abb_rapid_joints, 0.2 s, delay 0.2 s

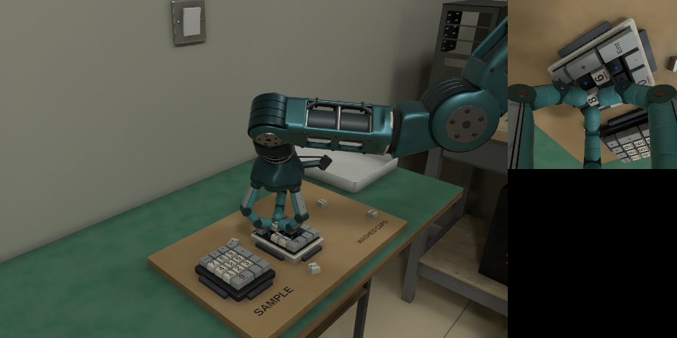R joints -11 27 67 -40 -97 -87, 526 15 910, 0 1 -100, -6 100 1, 15, tips 0 -16 136, 13 8 137, -14 8 137. Torso joints 814. Base. Camera 361 683 1350, 27 -86 -43, -95 -30 0
MoveAbsJ [-10.8,26.8,66.7,-39.7,-97.1,-86.6], vmax, fine, tool0;
g_MoveTo 14.6;
Set_thumb [0.0,-15.7,136.1];
Set_index [13.3,7.7,136.6];
Set_middle [-13.6,7.9,136.6];
Set_torso [814.2];
Set_base [0.0,0.0,0.0];

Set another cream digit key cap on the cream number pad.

MoveAbsJ [-10.8,26.8,66.0,-39.7,-96.5,-86.1], vmax, fine, tool0;
g_MoveTo 15.1;
Set_thumb [0.0,-16.7,136.1];
Set_index [14.3,7.7,136.5];
Set_middle [-14.6,7.9,136.6];
